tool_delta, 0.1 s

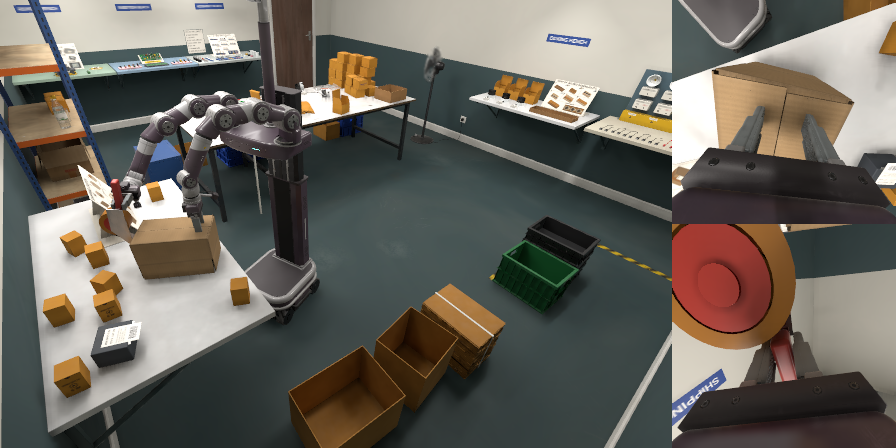R -840 758 1138, 18 2 -98, 98 9 18, 27. L -566 883 1191, 0 100 0, 18 0 -98, 53. Base. Camera 1854, 2 59 81, 100 -3 0

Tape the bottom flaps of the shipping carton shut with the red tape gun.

R499510501499500504474 L501499507501500500501 B500500500
